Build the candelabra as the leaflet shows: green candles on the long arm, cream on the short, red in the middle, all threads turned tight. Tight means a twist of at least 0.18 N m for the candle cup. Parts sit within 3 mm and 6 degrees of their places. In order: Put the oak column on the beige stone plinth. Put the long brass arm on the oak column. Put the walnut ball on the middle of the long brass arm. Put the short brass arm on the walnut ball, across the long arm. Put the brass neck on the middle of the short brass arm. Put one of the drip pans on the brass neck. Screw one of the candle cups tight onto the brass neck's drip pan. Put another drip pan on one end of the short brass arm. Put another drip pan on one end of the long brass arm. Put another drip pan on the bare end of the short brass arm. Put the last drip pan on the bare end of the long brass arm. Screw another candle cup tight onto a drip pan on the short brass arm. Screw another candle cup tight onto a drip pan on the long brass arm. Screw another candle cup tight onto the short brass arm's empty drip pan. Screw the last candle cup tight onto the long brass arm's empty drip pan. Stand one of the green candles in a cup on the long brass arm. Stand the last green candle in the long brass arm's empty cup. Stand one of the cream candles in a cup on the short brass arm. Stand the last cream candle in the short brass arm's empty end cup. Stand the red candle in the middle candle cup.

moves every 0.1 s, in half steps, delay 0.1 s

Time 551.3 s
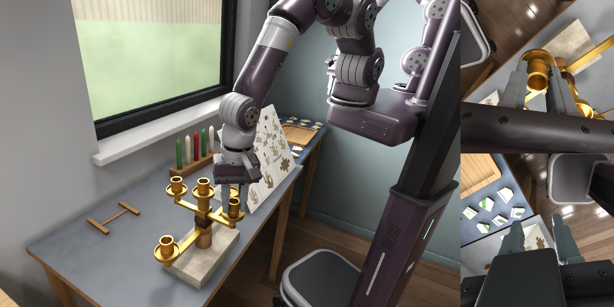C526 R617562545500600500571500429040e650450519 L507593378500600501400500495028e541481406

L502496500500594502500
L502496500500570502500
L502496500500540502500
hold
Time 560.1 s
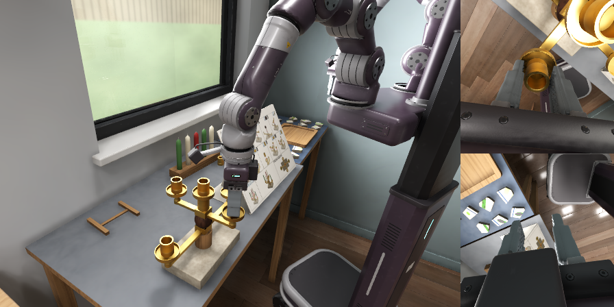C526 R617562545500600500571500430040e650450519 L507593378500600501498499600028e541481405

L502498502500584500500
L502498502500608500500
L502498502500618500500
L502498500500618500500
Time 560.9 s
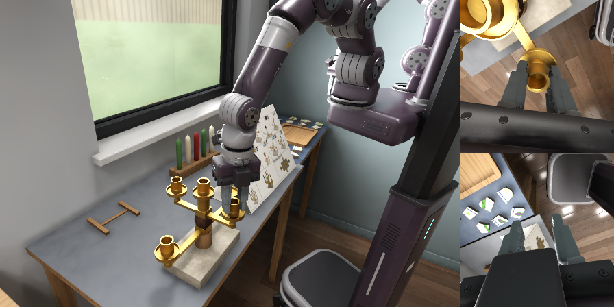C526 R617562545500600500571500429040e650450519 L507593378500600501597500522028e541481405

L502498502500618502500
L502498500500618502500
L502498500500618502500
L502498500500620502500
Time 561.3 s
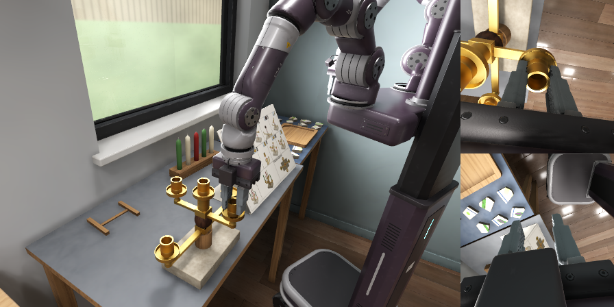C526 R617562545500600500571500429040e650450519 L507593378500600501580500440028e541481405

L502498502500620502500
L502498502500618502500
L502498502500618500500
L502498500500618500500
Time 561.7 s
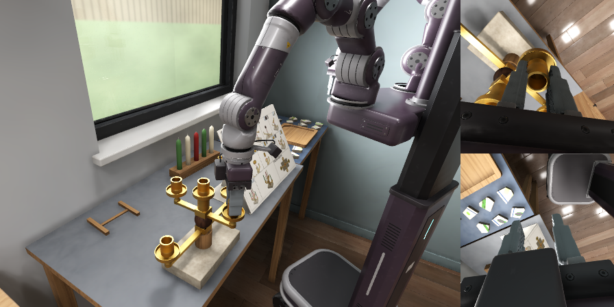C526 R617562545500600500571500430040e650450519 L507593378500600500506500400028e541481405

L502498500500618500500
L502498500500620500500
L502498500500620500500
L502498500500614500500
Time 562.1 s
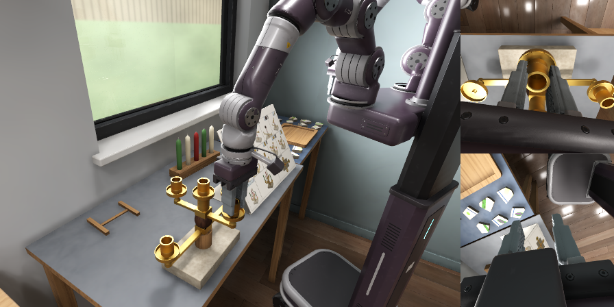C526 R617562545500600500571500430040e650450519 L507593378500600501428500431028e541481405

L502498500500596500500
L502498500500570500510
L502498502500516500508
L502498502500460500500
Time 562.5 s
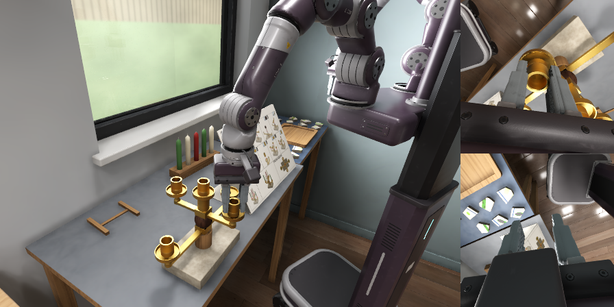C526 R617562545500600500571500430040e650450519 L507593378500600501400500493036e541481405

L502498500500416500500
L502498500500392500500
L500498500500384500500
L500498502500382500500
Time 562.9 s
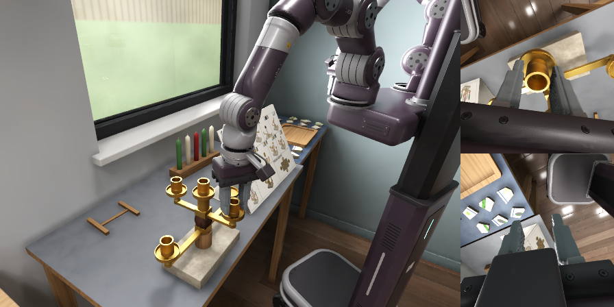C526 R617562545500600500571500430040e650450519 L507593378500600501416500446036e541481405

L502498502500382500500
L502498502500382500500
L502498500500380500500
L502498500500380500500
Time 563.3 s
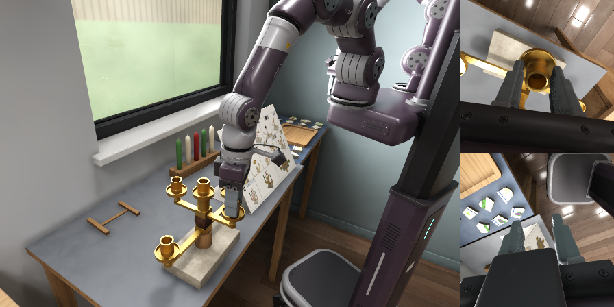C526 R617562545500600500571500430040e650450519 L507593378500600500486500401036e541481406

L502498500500382500500
L502498502500382500500
L502498502500382500500
L502498500500382502500
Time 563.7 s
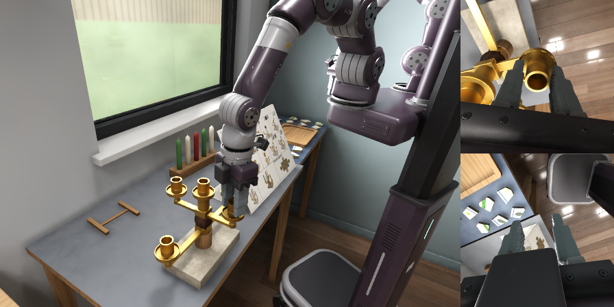C526 R617562545500600500571500430040e650450519 L507593378500600500567500426036e541481406

L502498500500380502500
L502498500502380500500
L502498502502382500500
L502498502500382500500
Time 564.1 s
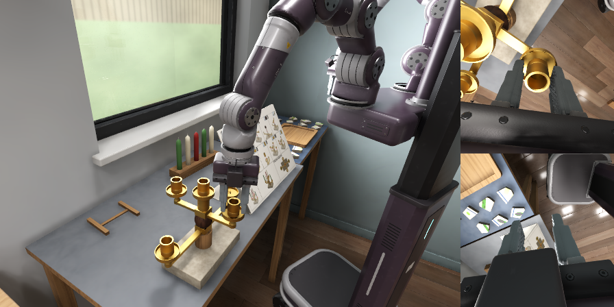C526 R617562545500600500571500430040e650450519 L507593378500600501600500503036e541481405

L502498502500382500500
L502498500500382500500
L502498500500382500500
L502498500500384500500
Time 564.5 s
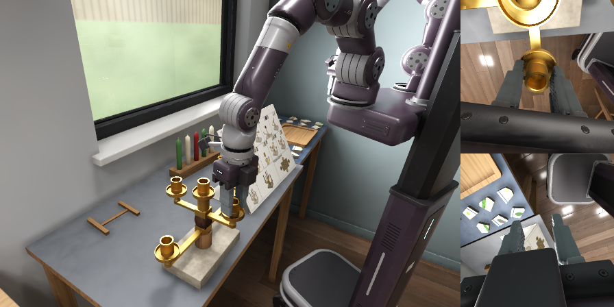C526 R617562545500600500571500430040e650450519 L507593378500600501562499578036e541481405

L502498502500402500500
L502498502500428500500
L502498500498460500500
L502498500
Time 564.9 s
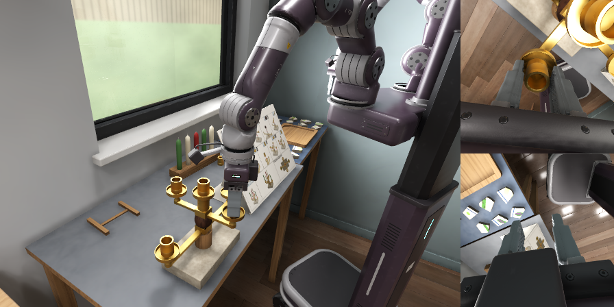C526 R617562545500600500571500430040e650450519 L507593378500600501497499600036e541481405

L500498502500498500500
hold
L502498500
L502498500500506500483
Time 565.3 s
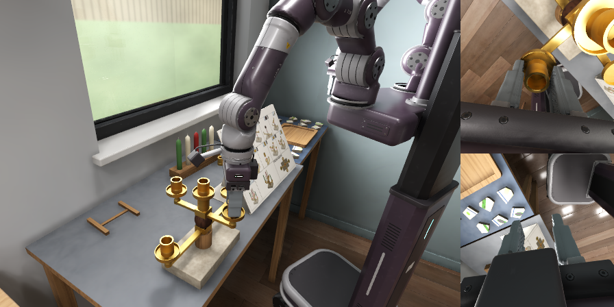C526 R617562545500600500571500430040e650450519 L507593378500600501490499599036e541481406

L502498500500528500500
L502498500500554502500
L502498500500584502500
L502498500500606500500
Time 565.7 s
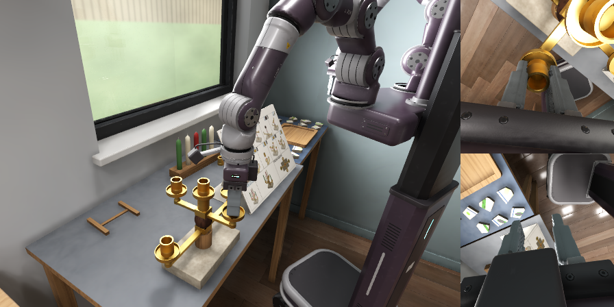C526 R617562545500600500571500429040e650450519 L507593378500600501510499600028e541481405

L502498500500616500500
L502498500500618500500
L502498500500620500500
L502498500500620500500
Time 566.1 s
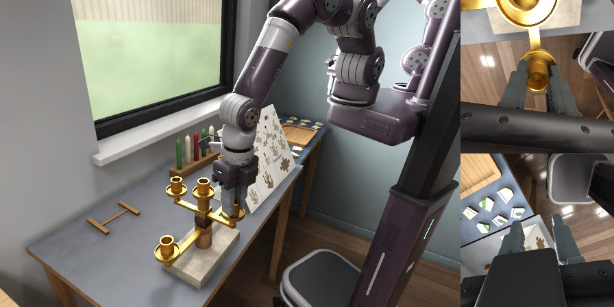C526 R617562545500600500571500429040e650450519 L507593378500600501579500562028e541481405

L502498500500618502500
L502498500500618502500
L502498500500618502500
L502498500500620502500
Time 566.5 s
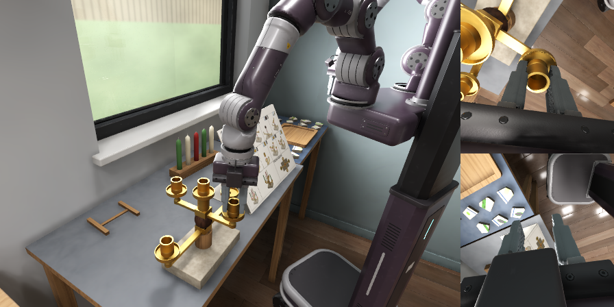C526 R617562545500600500571500430040e650450519 L507593378500600501598500479028e541482405

L500498500500620502500
L500498500500618502500
L500498500500618502500
L500498500500618502500
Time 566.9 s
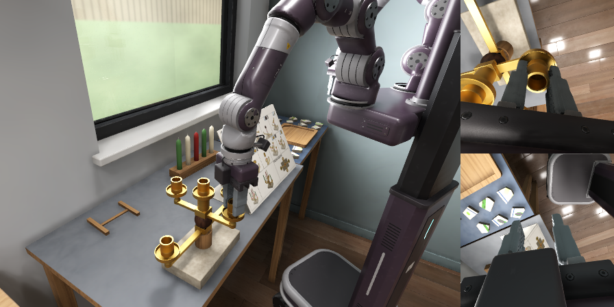C526 R617562545500600500571500430040e650450519 L507593378500600501547501412028e541482405

L500498502500618502500
L500498502500618502500
L500498502500620502500
L500498502500620500500
